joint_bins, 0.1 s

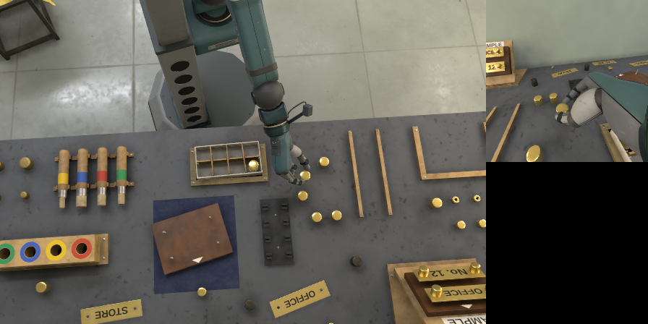R joints 88 15 114 -4 58, 120 -610 96, 53 -46 -72, -65 -76 0, 12, tips 15 28 124, 15 66 125, 7 44 65. Torso joints 477. Base. Camera -123 -823 1207, 9 25 -96, 95 -31 1

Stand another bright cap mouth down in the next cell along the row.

134 122 136 126 127 0 128 128 128 128 128 128 128 129 127 128 128 128 128
